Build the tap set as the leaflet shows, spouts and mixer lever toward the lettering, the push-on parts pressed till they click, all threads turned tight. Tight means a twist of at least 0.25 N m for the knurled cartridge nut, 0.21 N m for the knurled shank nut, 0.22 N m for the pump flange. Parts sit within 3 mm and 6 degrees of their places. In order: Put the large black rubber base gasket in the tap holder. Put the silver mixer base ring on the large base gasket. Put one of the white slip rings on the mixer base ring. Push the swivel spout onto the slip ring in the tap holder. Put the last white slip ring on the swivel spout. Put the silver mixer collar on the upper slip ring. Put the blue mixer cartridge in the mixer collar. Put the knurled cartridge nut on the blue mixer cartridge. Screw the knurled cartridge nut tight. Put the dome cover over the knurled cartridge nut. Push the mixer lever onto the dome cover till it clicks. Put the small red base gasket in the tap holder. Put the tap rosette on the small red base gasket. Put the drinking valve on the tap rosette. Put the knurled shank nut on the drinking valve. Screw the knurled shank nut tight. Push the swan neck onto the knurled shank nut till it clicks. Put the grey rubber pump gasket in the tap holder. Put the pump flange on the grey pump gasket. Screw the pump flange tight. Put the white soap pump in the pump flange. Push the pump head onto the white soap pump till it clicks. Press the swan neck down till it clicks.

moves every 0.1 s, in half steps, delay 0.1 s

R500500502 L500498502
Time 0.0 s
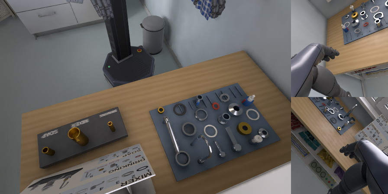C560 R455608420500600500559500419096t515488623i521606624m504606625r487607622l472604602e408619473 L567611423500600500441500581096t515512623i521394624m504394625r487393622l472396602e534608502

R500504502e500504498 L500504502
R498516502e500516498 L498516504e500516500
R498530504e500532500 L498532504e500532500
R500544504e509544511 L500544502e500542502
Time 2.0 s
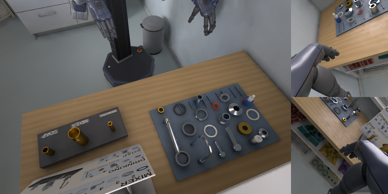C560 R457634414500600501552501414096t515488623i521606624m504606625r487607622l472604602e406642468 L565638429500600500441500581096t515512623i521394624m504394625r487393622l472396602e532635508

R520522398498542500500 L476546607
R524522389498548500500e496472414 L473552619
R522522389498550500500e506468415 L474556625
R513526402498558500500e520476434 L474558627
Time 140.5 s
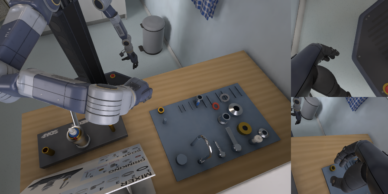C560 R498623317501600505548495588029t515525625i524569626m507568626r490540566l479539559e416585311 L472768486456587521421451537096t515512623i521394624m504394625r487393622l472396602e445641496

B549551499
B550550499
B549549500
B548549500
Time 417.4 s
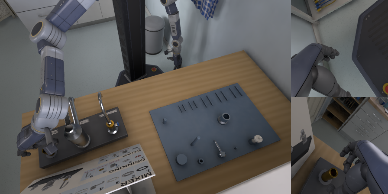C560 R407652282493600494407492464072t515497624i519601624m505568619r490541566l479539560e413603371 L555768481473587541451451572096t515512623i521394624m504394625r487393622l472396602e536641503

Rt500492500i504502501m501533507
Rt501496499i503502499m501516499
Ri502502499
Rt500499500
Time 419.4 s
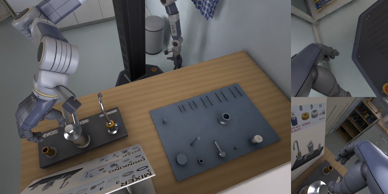C560 R438615288496600493425492434040t515519624i524574625m506574625r490541566l479539559e411589366 L555768480473587540451451572096t515512623i521394624m504394625r487393622l472396602e536641503

R621498529504460498500i500503500l500500501e524504480
R623498529502458498500r500500501e530504477
R623498527502458500500e536502473
R621498527502460500500e539500470
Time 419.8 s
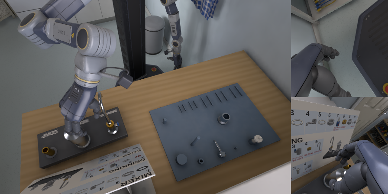C560 R465615293498600494449494414045t515517624i524577625m506577625r490540566l479539560e417590360 L555768481473587541451451572096t515512623i521394624m504394625r487393622l472396602e537640503

R621496527502460498500e543498470
R621496527502460498500e547496469
R621496527502460500500e551496469
R621498527502460500500e555496471
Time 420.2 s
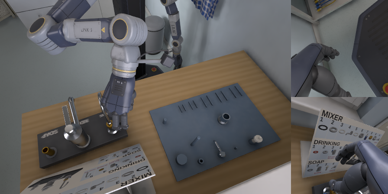C560 R493615298500600496478496402045t515517624i524577625m506577625r490540566l479539560e428589353 L555768480473587540451451572096t515512623i521394624m504394625r487393622l472396602e536641503

R621498527500460500500e560494472
R621498527500460500500e564492474
R621496527502460500500e566492478
R621496527502460500500e573492481
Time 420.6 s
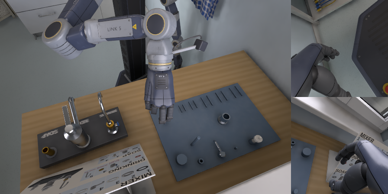C560 R520615304500600497509497400045t515517624i524577625m506577625r490540566l479539560e443587347 L555768481473587541451451572096t515512623i521394624m504394625r487393622l472396602e536640503

R621498527502460500500e575492485
R621498527502460500500e577490489
R621496527500460500500e580486492
R621496527500458500500e582488498
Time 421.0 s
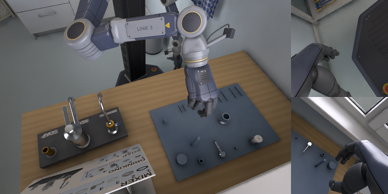C560 R548614309500600499540499408045t515517624i524577625m506577625r490540566l479539560e461584344 L555768480473587540451451572096t515512623i521394624m504394625r487393622l472396602e536641503

R619498525500460500500e585486504
R619496525500460498500
R615504525502462498500
R602524520502466500500
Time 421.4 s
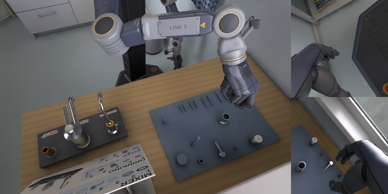C560 R574615314500600500566500425045t515517624i524577625m506577625r490540566l479539560e481582346 L555768481473587540451451572096t515512623i521394624m504394625r487393622l472396602e536640503

R578546517500474500500
R539570508498486498500e530530515
R508584501e501538508
R496588498500500498500e493540507
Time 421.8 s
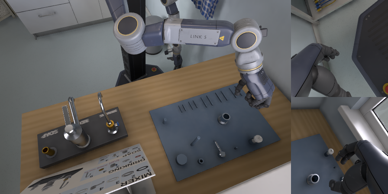C560 R586629316499600500575501434045t515517624i524577625m506577625r490540566l479539560e489587350 L555769481473587540451451572096t515512623i521394624m504394625r487393622l472396602e536640503

R496586498
R496586500
R498582502
R498570500
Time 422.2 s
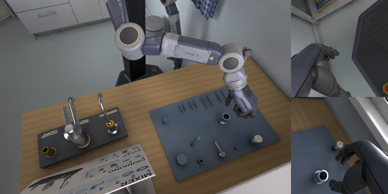C560 R585648316500600500575500434045t515517624i524577625m506577625r490540566l479539560e489596353 L555768481473587540451451572096t515512623i521394624m504394625r487393622l472396602e536641503

R498552502
R496526502
hold
hold
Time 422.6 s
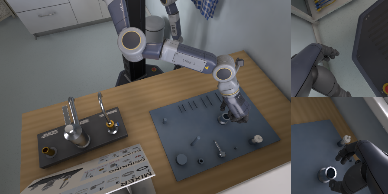C560 R585656316500600500575500434045t515517624i524577625m506577625r490540566l479539560e489599354 L555768481473587540451451572096t515512623i521394624m504394625r487393622l472396602e536641503

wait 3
R498498498
hold
hold
R498518504500496500500
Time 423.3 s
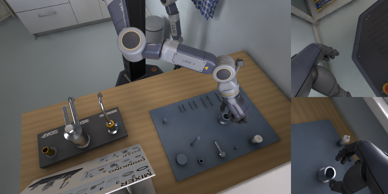C560 R585656316500600500575500434045t515517624i524577625m506577625r490540566l479539560e489599354 L555768481473587540451451572096t515512623i521394624m504394625r487393622l472396602e536641503

R499538506500494500500e503510506
R500542504500496500500
R500534502
R498518504
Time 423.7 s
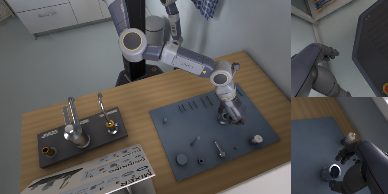C560 R585663316499600500577501436045t515517624i524577625m506577625r490540566l479539560e491602356 L555768481473587540451451572096t515512623i521394624m504394625r487393622l472396602e536641503

hold
hold
hold
Rt500505500i500496500m500496500
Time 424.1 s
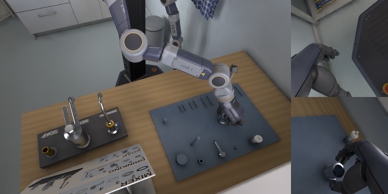C560 R585665317500600500577500436045t515517624i524577625m506577625r490540566l479539560e490602356 L555768481473587540451451572096t515512623i521394624m504394625r487393622l472396602e536641503

Rt500506500i500495500
Ri500495500m500495500
Rt500504500i500495500m500496500
Rt500504500i500495500m500496500
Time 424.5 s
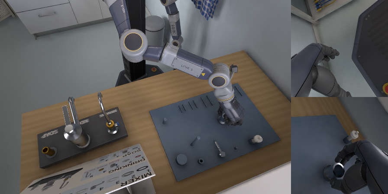C560 R585665317500600500577500436033t515523624i524571625m506571625r490540566l479539560e490602356 L555768481473587540451451572096t515512623i521394624m504394625r487393622l472396602e536641503

Ri500495500m500496500
Rt500504500i500495500m500496500
Rt500499500i500501500m500495500
Rt500506498i500497499m500498499l500500499
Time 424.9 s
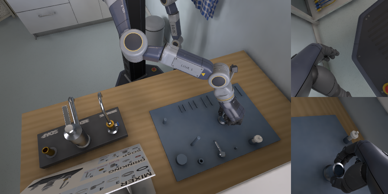C560 R585664317500600500577500436029t515524625i524568625m506567626r490540566l479539560e490602356 L555768481473587540451451572096t515512623i521394624m504394625r487393622l472396602e536641503

Rt501517495i499492497m500494497r500500497l500500498
Rt502522494i499490498m500493497l501500497
Rt502519495m500492497r500500497
Rr500500497l501501497
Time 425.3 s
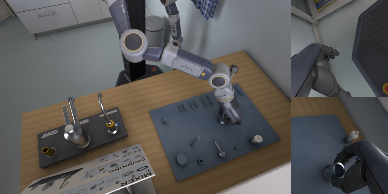C560 R585665317500600500577500436025t515527624i524567625m507568625r490540563l479539557e490602356 L555768481473587540451451572096t515512623i521394624m504394625r487393622l472396602e536641503

Ri498491497m499491497r500500497
Rr500500497l500500498
Rr500500497l500500498
hold
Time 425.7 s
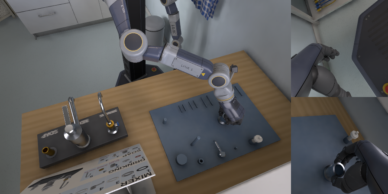C560 R585665317500600500577500436025t515527624i524566625m506567625r490540559l479540554e490602356 L555768481473587540451451572096t515512623i521394624m504394625r487393622l472396602e536641503

R498498500m500492497r500501497l500501498
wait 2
R498470502r499501499l500501499
R498438502
R498416500t502520494i499490497m500491497r499501499l500501499
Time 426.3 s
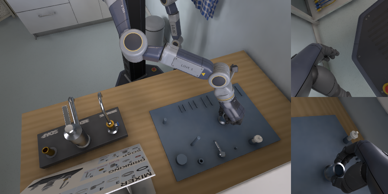C560 R585660316500600500577500436025t515527624i523566625m506567625r490541557l478541552e489600354 L555769481473587540451451572096t515512623i521394624m504394625r487393622l472396602e536641503

R498410500t503521493i499489497r500502499e494460482
R500420502t503524492i498488497m500489496
R498440502t503526491i498487496m500488495
R498466502i498486496
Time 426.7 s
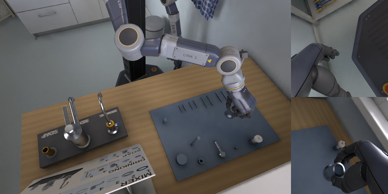C560 R585643317500600500577500436025t515527624i524567625m506567625r490543556l478542551e488593351 L555768481473587540451451572096t515512623i521394624m504394625r487393622l472396602e536640503

hold
hold
hold
hold
R498498500 B498494500
